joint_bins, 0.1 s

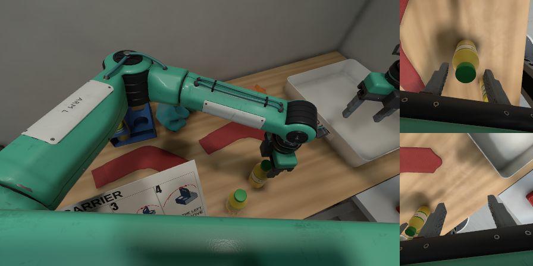R joints 119 78 -120 116 -86 85 -134, 478 -435 264, 0 0 -100, -16 -99 0, 70. L joints 80 -9 -98 95 79 -85 19, 378 -197 146, 0 0 -100, -100 -6 0, 58. Torso joints 702. Base. Camera 126 -2 681, 56 2 -83, 3 -100 0

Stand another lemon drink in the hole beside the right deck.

128 128 128 128 128 128 128 161 128 128 128 128 128 128 128 135 128 128 128 128
